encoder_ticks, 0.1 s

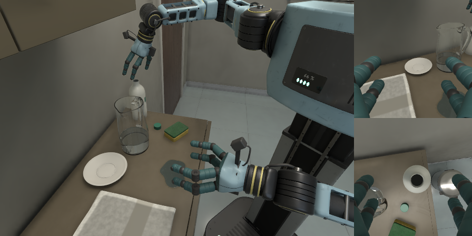R joints 84 126 -87 116 -103 71 -39, 274 -623 251, 22 -30 -93, -85 -53 -3, 101, tips 19 -59 131, 19 59 131, -19 59 131, -19 -59 131. L joints -2 12 -40 118 -136 33 -133, 398 -126 223, 45 -88 -14, -89 -44 -14, 83, tips 19 50 131, 19 -50 132, -19 -50 132, -19 49 132. Torso joints 768. Camera 606 106 582, -48 -64 -60, -80 59 1
2999,3486,1063,3369,877,2859,1606,101,19,-59,131,19,59,131,-19,59,131,-19,-59,131,2022,2180,1588,3394,505,2421,537,83,19,50,131,19,-50,132,-19,-50,132,-19,49,132,768

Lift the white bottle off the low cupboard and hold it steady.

2982,3458,1027,3348,846,2846,1669,102,19,-59,131,19,59,131,-19,59,131,-19,-59,131,2016,2163,1548,3306,543,2310,487,84,19,50,131,19,-50,131,-19,-50,131,-19,50,131,768
